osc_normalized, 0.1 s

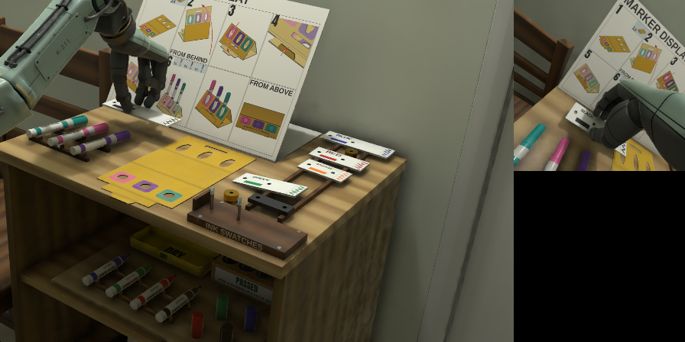R 610 164 60, 0 0 -100, 97 24 0, 25, tips 20 35 148, 30 78 149, 8 81 149, -13 50 69. Camera -122 -898 537, 65 63 -43, 73 -68 9

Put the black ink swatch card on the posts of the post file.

[-0.024, -0.116, 0.050, 0.000, 0.000, 0.000, 0.82, 0.000, 0.000, 0.000, 0.000, 0.000, 0.000, 0.000, 0.000, 0.000, 0.000, 0.000, 0.000]
